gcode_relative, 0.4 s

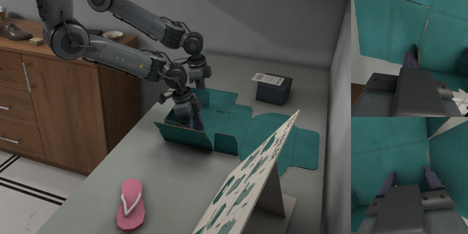R 366 -28 19, 35 -5 -94, -15 -99 0, 75. L 359 191 42, 20 -3 -98, -13 -99 0, 0. Base. Camera 478 -994 670, -16 84 -52, 98 19 0

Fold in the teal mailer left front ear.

T2 G91 G1 X-28.8 Y-61.7 Z0.2 A0.7 B3.6 C-0.1 S0.0
